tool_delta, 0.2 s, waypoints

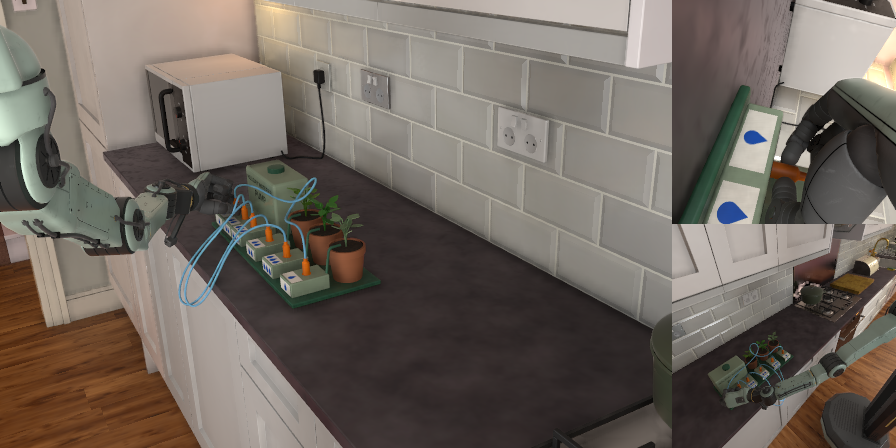R -274 654 1750, 85 39 36, -32 -15 93, 4, tips 20 39 129, 25 71 129, 8 55 75, -14 52 67. Base. Camera 711, -2 38 92, 100 6 0

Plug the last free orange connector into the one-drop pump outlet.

R500500500500500500504t501497500i500503500m500499499r500500500 B500500500
